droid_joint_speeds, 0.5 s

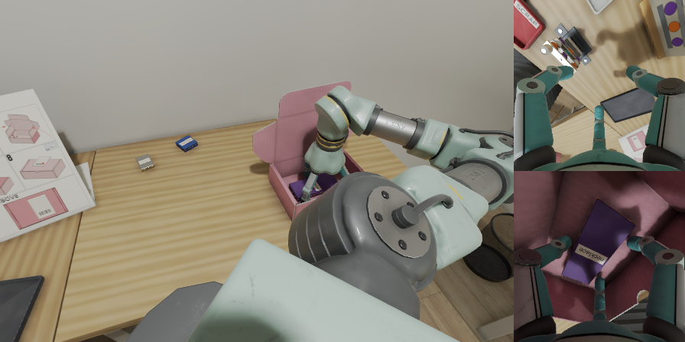R joints 113 127 -113 129 -142 117 4, 142 -533 825, 0 0 -100, -78 63 0, 89, tips 0 -53 147, 45 26 146, -45 27 147. L joints 104 53 -100 117 -115 105 70, 431 254 941, 0 -1 -100, 77 64 0, 86, tips 0 51 147, 43 -25 147, -44 -26 147. Torso joints 307. Base. Head -60 46. Camera 63 -71 1343, 35 -60 -72, -87 -50 0

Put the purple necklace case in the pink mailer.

[-0.12, -0.25, 0.60, 0.12, 0.15, 0.53, 0.12, 0.00, 0.000, -0.038, 0.001, 0.034, 0.019, 0.001, -0.034, 0.019, 0.001, 0.00, 0.00, 0.00, 0.00, 0.00, 0.00, 0.00, 0.40, 0.000, 0.000, 0.000, 0.000, 0.000, 0.000, 0.000, 0.000, 0.000, -0.001, 0.000, 0.000, 0.000, 0.00, 0.00]
